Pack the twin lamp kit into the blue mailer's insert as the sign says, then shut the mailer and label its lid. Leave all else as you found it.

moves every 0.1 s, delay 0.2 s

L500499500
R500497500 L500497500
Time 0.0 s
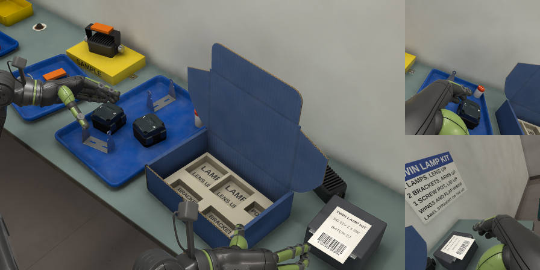C542 R531684386544545578589491454096t515488623i521606624m504606625r487607622l472604602e495730319 L441695483581541458453504412096t515512623i521394624m504394625r487393622l472396602e358744468

R500492499e500493500 L500492500e500493500
R500485499e499486499 L500485499e500486498
R500479500e500480500 L501479499e500480500
R501475500e503476503 L501475500e500476504
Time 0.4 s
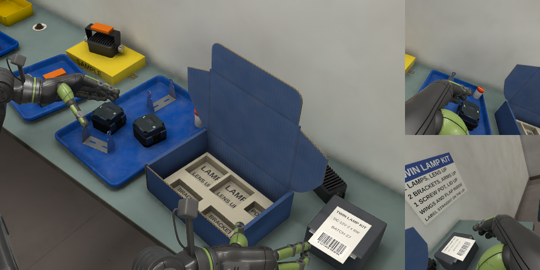C542 R531681386545545577589491454096t515488623i521606624m504606625r487607622l472604602e495726319 L441691483581541458453504412096t515512623i521394624m504394625r487393622l472396602e358741468

R501475500e502477502 L500475500e501477504
R500477500e501478501 L500477500e501478502
R500479499e500480500 L500479499e500480500
R500481499e499481499 L500480499e499480500
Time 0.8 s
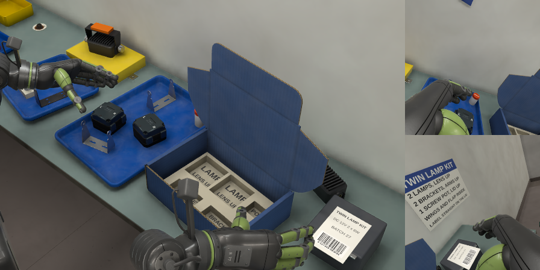C542 R531670386544545578589491454096t515488623i521606624m504606625r487607622l472604602e496716320 L442681483581541458453504412096t515512623i521394624m504394625r487393622l472396602e358730469

R500481499e499481499 L500480499e500481499
R500480499e500480500 L500479499e500480500
R500480500e500480500 L500480499e500480500
R500480500e500480500 L500480500e500481500
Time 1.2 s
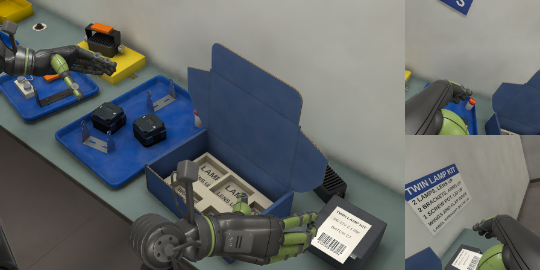C542 R531661386544545577589491454096t515488623i521606624m504606625r487607622l472604602e496707320 L442672483581541458453504412096t515512623i521394624m504394625r487393622l472396602e358721470

R500481499e499481499 L500481500e500482498
R500483499e497483497 L500483499e500483495
R500489499e495488496 L500489499e499488493
hold
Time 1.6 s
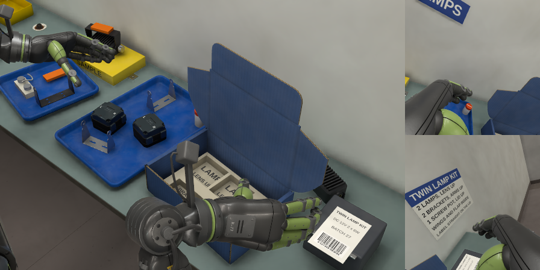C542 R531653386544545577589491454096t515488623i521606624m504606625r487607622l472604602e495699320 L442664483581541458453504412096t515512623i521394624m504394625r487393622l472396602e358713469

hold
hold
hold
hold
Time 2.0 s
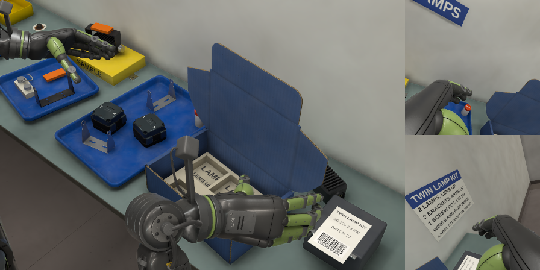C542 R531652386544545577589491454096t515488623i521606624m504606625r487607622l472604602e494698319 L442663483581541458453504412096t515512623i521394624m504394625r487393622l472396602e358712467

B499501500
B495507501
B488516504
B480525506
B474534508
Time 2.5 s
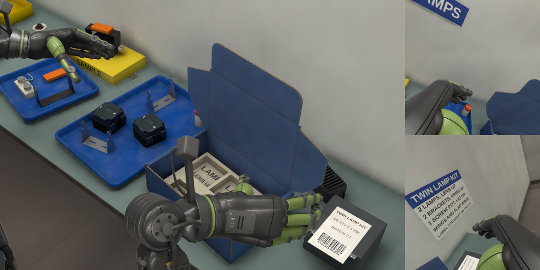C542 R531653386544545578589491455096t515488623i521606624m504606625r487607622l472604602e493698320 L441663483581542459453504412096t515512623i521394624m504394625r487393622l472396602e357712468

B468541509
B464546510
B462548511
B461549512
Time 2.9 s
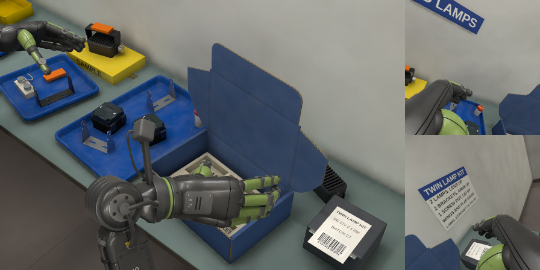C542 R510652398542545579590491457096t515488623i521606624m504606625r487607622l472604602e472698332 L418663493582541461455504411096t515512623i521394624m504394625r487393622l472396602e331712476

B462548512
B465546510
B468541509
B473534508
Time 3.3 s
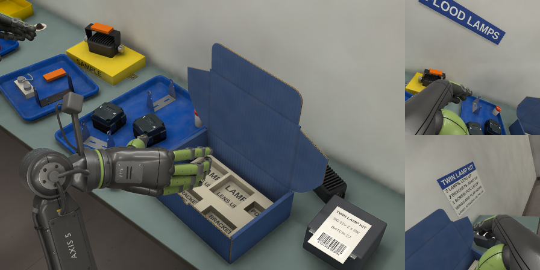C542 R483652413539545580591491460096t515488623i521606624m504606625r487607622l472604602e448698345 L387663504584541464458504409096t515512623i521394624m504394625r487393622l472396602e302712484

B480526506
B487518504
B494508502
hold
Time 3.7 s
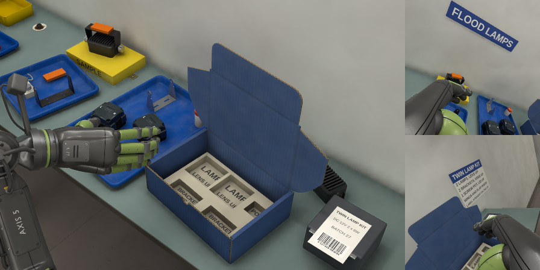C542 R465652421538545581592491462096t515488623i521606624m504606625r487607622l472604602e434698351 L367663510584541465460504408096t515512623i521394624m504394625r487393622l472396602e286712488

hold
hold
hold
hold
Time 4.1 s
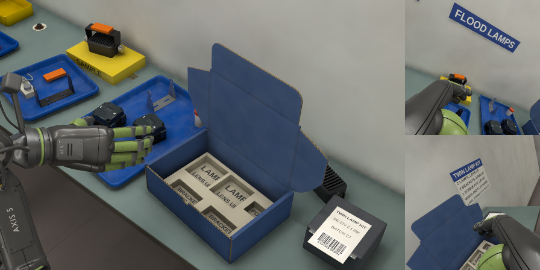C542 R465653421538545581592491462096t515488623i521606624m504606625r487607622l472604602e434698352 L368663510584542466460504408096t515512623i521394624m504394625r487393622l472396602e285712488

hold
hold
hold
hold
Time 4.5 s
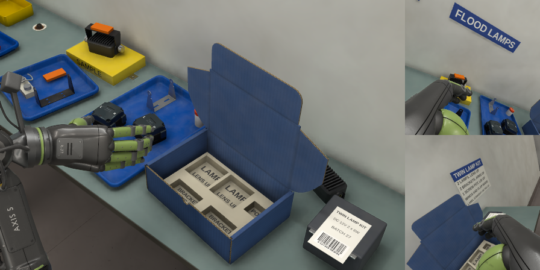C542 R464652422538545581592491462096t515488623i521606624m504606625r487607622l472604602e434698352 L367663511584541466461504408096t515512623i521394624m504394625r487393622l472396602e285712488

Ri498500500m500487500r500495501
Ri496500500m500461491r500472499l501485506
Ri495500500m501444468r501440477l505454502
Rm502455454r502442452l507437477
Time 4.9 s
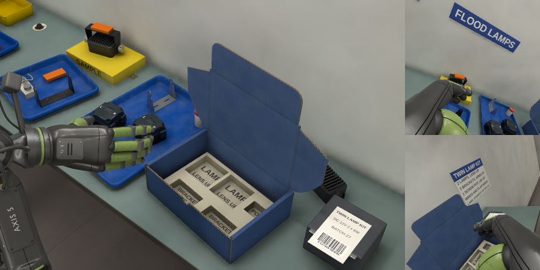C542 R465652422537545581592491462096t515488623i520606624m504598625r487603622l472604603e434698352 L367663511584541466461504408096t515512623i521394624m504394625r487393622l472396602e285712488

Ri498500500m502478461r505468448l506454454
Rr502494469l504483458
Rr500500489l501499481
Rm500500498l500501494
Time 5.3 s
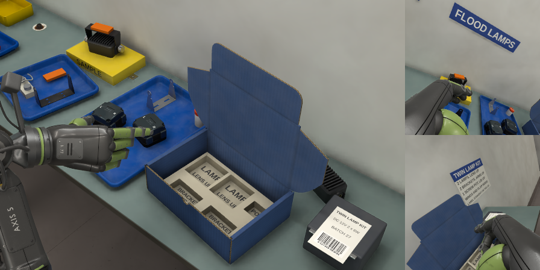C542 R464652422537545581592491462072t515488623i516605624m506544578r490540572l478537572e434698352 L367663511584541466461504408096t515512623i521394624m504394625r487393622l472396602e285712488

Rr500500498l501500498 L502500500t500498500i500501500r500505500l500503502
Rr500500499 L508502501501501502500t500489503i500505502m500503501
Rl500500499 L517504501502503504500t500496501m500503500r500503500
L529508503503505505500i500502501m500504500
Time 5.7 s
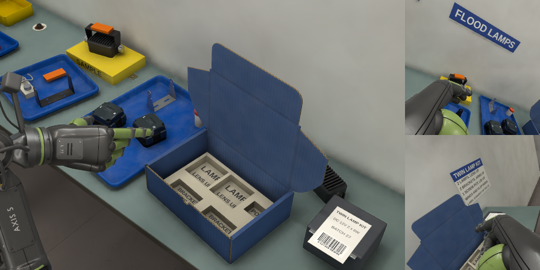C542 R464652422537545581592491462072t515488623i515606624m506544575r490540566l479539561e434698352 L368663511584542466460504408096t515510623i521396625m504394625r488396622l472397603e285712489

L539511505504506507500t500503499
L545513505505507508500
L547513505505507509500
L547513504505507509500
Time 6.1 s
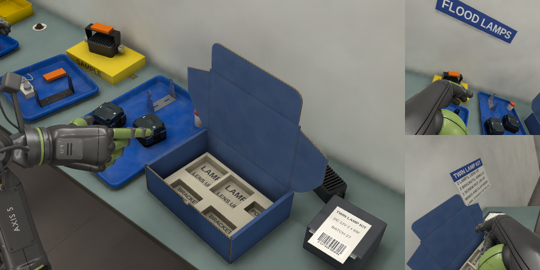C542 R464652422538545581592491462072t515488623i515606624m506544575r490540566l478539560e434698352 L381668513577551461452505412095t515508624i521398626m504398625r488398622l472399604e290706499

L546513504505507508500e536487519
L546515503505507509500e540490514
L545517501505506509500
L541521497505503509500
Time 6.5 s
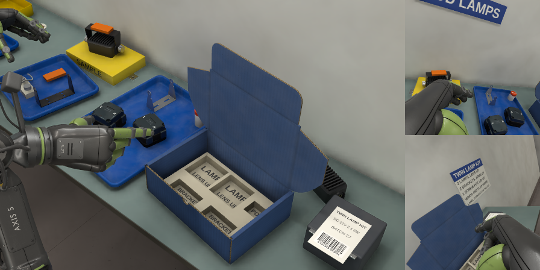C542 R465652422538545581592491462072t515488623i515606624m506544575r490540566l478539560e434698352 L402675515564563457442503419095t515508624i521398626m504398625r488397622l472399604e305699508

L538526493506500509500
L535529490506498508500
L532531488506497508500
L530530488506497508500
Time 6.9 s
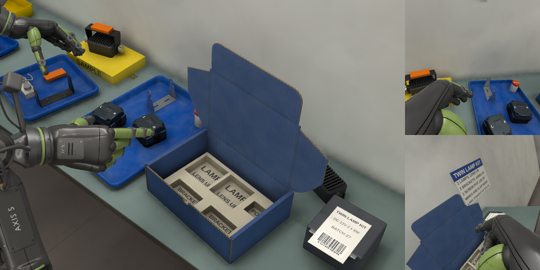C542 R465652422538545581592491462072t515488623i515606624m506544575r490540566l478539560e434698352 L419687514553575460439501421095t515508624i521398626m504398625r488397622l472399604e320698508

L526525490505497507500
L518517493504498505500
L510509496
L503503498501499501500
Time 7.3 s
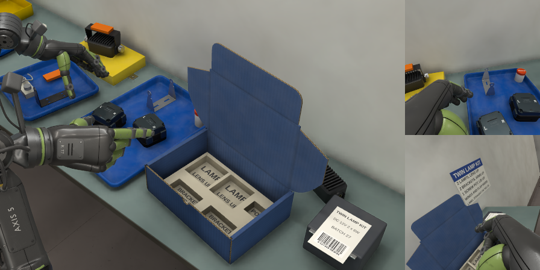C542 R465652422538545581592491462072t515488623i515606624m506544575r490540566l478539560e434698352 L432700510545583468442500419095t515508624i521398626m504398625r488397622l472399604e331699505

hold
hold
hold
hold
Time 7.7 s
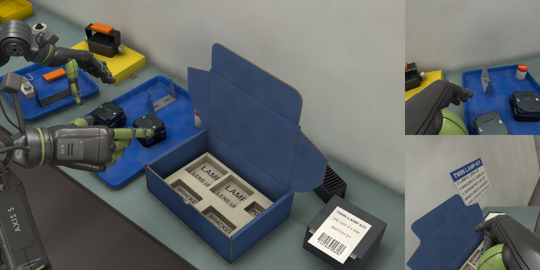C542 R465652422537545581592491462072t515488623i515606624m506544575r490540566l478539560e434698352 L433702509544584469442500418095t515508624i521398626m504398625r488397622l472399604e332699504

hold
L499498500
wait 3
L501503498t500494501i500507500m500509500r500509500l500504502
L503507496i500509500m500510500r500510500
L507513493t500495500i500505499m500504500r500505500
L510517492500500499500t500497500i500502500m500503500r500503500l500502501
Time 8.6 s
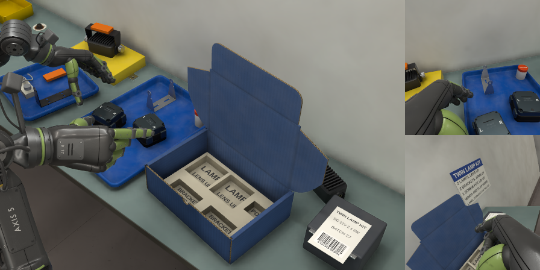C542 R465652422537545581592491462072t515488623i515606624m506544575r490540566l478539560e434698352 L434703509544584469442500418087t515505625i521403626m504403626r488403622l472401605e332700503

L510518492t500497500i500502500l500502501
L508516493t499500500i500501500m500500499l501504502
L507513494t500494501i500504500m500501500
L506512495t500498500i500500499l500502501
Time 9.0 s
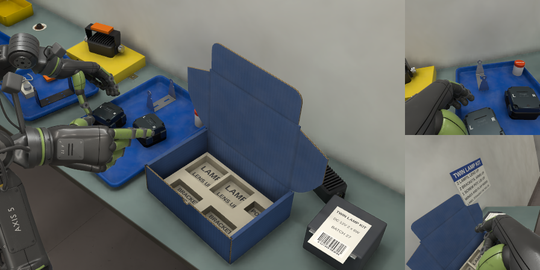C542 R465652422537545581592491462072t515488623i515606624m506544575r490540566l478539560e434698352 L438710506544584469442500418078t515501625i521408626m504408625r488407622l472404607e334703500

L504508496t500495500i500502500m500502500
L502505497t500489500i500505500m500504500
L501502498t500501499i500499500m500499500
Lm500499500
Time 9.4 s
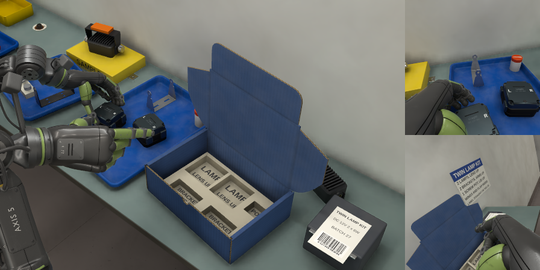C542 R465652422537545581592491462072t515488623i515606624m506544575r490540566l478539560e434698352 L441715504544584469442500418072t515496625i521410625m504409625r488408622l472406608e335705498

Lm500498500
hold
Lt500493500i500507500m500506500r500506500l500505501
Lt500487500i500513500m500512500r500512500l500511501
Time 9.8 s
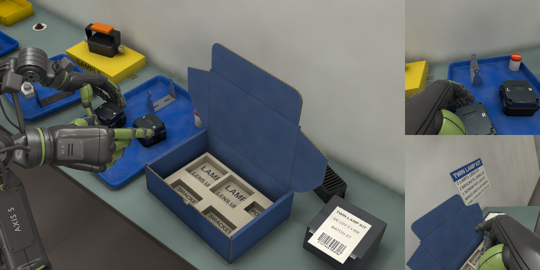C542 R465652422537545581592491462072t515488623i515606624m506544575r490540566l478539560e434698352 L441715504545584469442500418074t515498624i521409625m504408625r488408622l472407608e335705497

Lt500487500i500513500m500512500r500512500l500507501
Lt500498500i500501500m500499500r500505500l500504500
Lt500492500i500499500m500498500r500501500
Lt500484499i500503500m500500499r500501500
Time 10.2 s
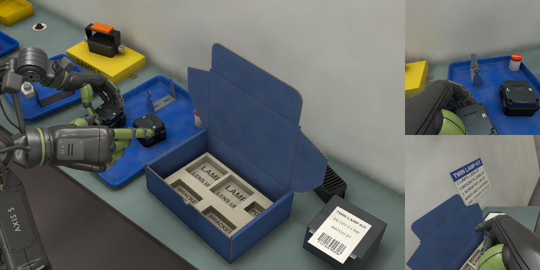C542 R465652422537545581592491462072t515488623i515606624m506544575r490540566l478539560e434698352 L441715504545584469442500418058t515491624i521419625m504417626r487417622l472416609e335705497

Lt501482499i500507500m500503500r500502500
Lt500482498i500510499m500507499l500501500
Li500511499l500503500
hold
